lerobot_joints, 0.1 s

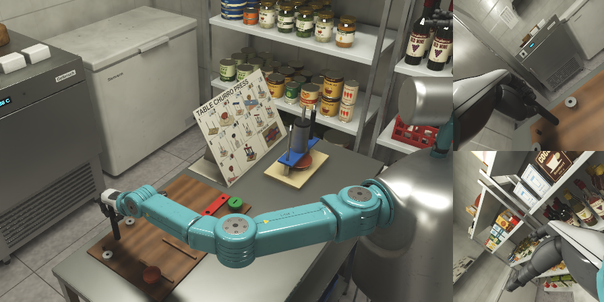R joints 93 42 -7 127 35 -106 120, 499 -316 547, 86 50 3, 50 -86 -2, 96, tips 15 -12 123, 21 106 124, 4 106 125. L joints 98 89 -91 61 87 -30 6, 513 762 110, 27 16 -95, -82 -48 -31, 13, tips 15 -31 124, 24 -59 125, 7 -60 125. Torso joints 210. Base. Camera -437 817 991, 74 -33 -59, -41 -91 0
{"right_j1.pos": 93.1, "right_j2.pos": 42.5, "right_j3.pos": -7.2, "right_j4.pos": 126.6, "right_j5.pos": 34.6, "right_j6.pos": -106.3, "right_j7.pos": 119.6, "right_grip.pos": 100, "right_thumb_x.pos": 15.0, "right_thumb_y.pos": -12.0, "right_thumb_z.pos": 123.1, "right_index_x.pos": 21.2, "right_index_y.pos": 105.6, "right_index_z.pos": 124.3, "right_middle_x.pos": 4.0, "right_middle_y.pos": 106.3, "right_middle_z.pos": 125.3, "left_j1.pos": 97.9, "left_j2.pos": 88.5, "left_j3.pos": -90.7, "left_j4.pos": 61.3, "left_j5.pos": 87.5, "left_j6.pos": -30.4, "left_j7.pos": 6.0, "left_grip.pos": 14, "left_thumb_x.pos": 15.1, "left_thumb_y.pos": -31.3, "left_thumb_z.pos": 124.3, "left_index_x.pos": 23.9, "left_index_y.pos": -58.5, "left_index_z.pos": 125.2, "left_middle_x.pos": 6.6, "left_middle_y.pos": -60.5, "left_middle_z.pos": 124.7, "t1.pos": 210.2, "forward.pos": 0.0, "left.pos": 0.0, "turn_left.pos": 0.0}

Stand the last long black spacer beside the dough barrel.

{"right_j1.pos": 93.1, "right_j2.pos": 42.5, "right_j3.pos": -7.2, "right_j4.pos": 126.6, "right_j5.pos": 34.6, "right_j6.pos": -106.3, "right_j7.pos": 119.6, "right_grip.pos": 100, "right_thumb_x.pos": 15.0, "right_thumb_y.pos": -12.0, "right_thumb_z.pos": 123.1, "right_index_x.pos": 21.2, "right_index_y.pos": 105.6, "right_index_z.pos": 124.3, "right_middle_x.pos": 4.0, "right_middle_y.pos": 106.3, "right_middle_z.pos": 125.3, "left_j1.pos": 97.8, "left_j2.pos": 88.6, "left_j3.pos": -90.7, "left_j4.pos": 61.4, "left_j5.pos": 87.4, "left_j6.pos": -30.2, "left_j7.pos": 6.1, "left_grip.pos": 0, "left_thumb_x.pos": 17.0, "left_thumb_y.pos": -50.3, "left_thumb_z.pos": 118.3, "left_index_x.pos": 21.9, "left_index_y.pos": -50.5, "left_index_z.pos": 122.1, "left_middle_x.pos": 5.6, "left_middle_y.pos": -53.5, "left_middle_z.pos": 121.7, "t1.pos": 210.2, "forward.pos": 0.0, "left.pos": 0.0, "turn_left.pos": 0.0}
